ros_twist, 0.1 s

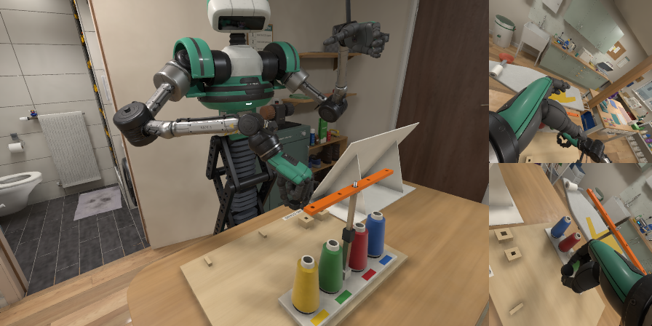R 493 -173 163, 0 -1 -100, 85 53 -1, 12, tips 16 27 124, 15 63 125, 6 45 63, -10 42 57, -22 41 51. L 468 24 531, 16 -94 -29, -98 -18 4, 96, tips 15 12 123, 21 -106 124, 4 -106 125, -13 -107 122, -28 -104 102. Base. Camera 842 -545 464, -78 51 -36, 56 83 -5

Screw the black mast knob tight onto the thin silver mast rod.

right_twist: {linear: {x: 0.136, y: 0.033, z: 0.194}, angular: {x: 0.00, y: -0.01, z: 0.58}}
right_gripper: {position: 0.000}
right_thumb: {thumb_x: 0.000, thumb_y: 0.000, thumb_z: 0.000}
right_index: {index_x: 0.000, index_y: 0.000, index_z: 0.000}
right_middle: {middle_x: 0.000, middle_y: 0.000, middle_z: 0.000}
right_ring: {ring_x: 0.000, ring_y: 0.000, ring_z: 0.000}
right_little: {little_x: 0.000, little_y: 0.000, little_z: 0.000}
left_twist: {linear: {x: 0.000, y: 0.000, z: 0.000}, angular: {x: 0.00, y: 0.00, z: 0.00}}
left_gripper: {position: 0.096}
left_thumb: {thumb_x: 0.000, thumb_y: 0.000, thumb_z: 0.000}
left_index: {index_x: 0.000, index_y: 0.000, index_z: 0.000}
left_middle: {middle_x: 0.000, middle_y: 0.000, middle_z: 0.000}
left_ring: {ring_x: 0.000, ring_y: 0.000, ring_z: 0.000}
left_little: {little_x: 0.000, little_y: 0.000, little_z: 0.000}
cmd_vel: {linear: {x: 0.000, y: 0.000}, angular: {z: 0.00}}
